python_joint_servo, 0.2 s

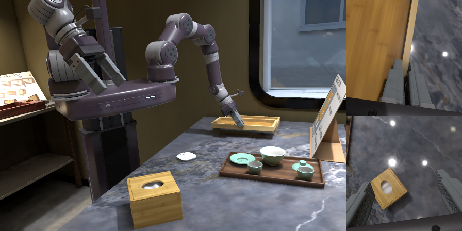R joints 17 2 4 129 54 38 79, 417 -178 417, 43 39 -81, 67 -74 0, 94. L joints 101 46 47 76 92 32 20, 102 598 72, 49 27 -83, 50 -87 1, 10. Torso joints 780. Base. Camera 1040 -410 503, -81 52 -26, 56 83 -8
right.servo_j([0.292, 0.043, 0.062, 2.254, 0.943, 0.669, 1.384])
right.gripper.move(0.094)
left.servo_j([1.759, 0.809, 0.825, 1.325, 1.612, 0.559, 0.353])
left.gripper.move(0.010)
torso.move(0.780)
base.move(0.000, 0.000, 0.000)

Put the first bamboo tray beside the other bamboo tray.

right.servo_j([0.293, 0.043, 0.062, 2.254, 0.943, 0.668, 1.383])
left.servo_j([1.781, 0.806, 0.825, 1.324, 1.592, 0.562, 0.336])
left.gripper.move(0.001)
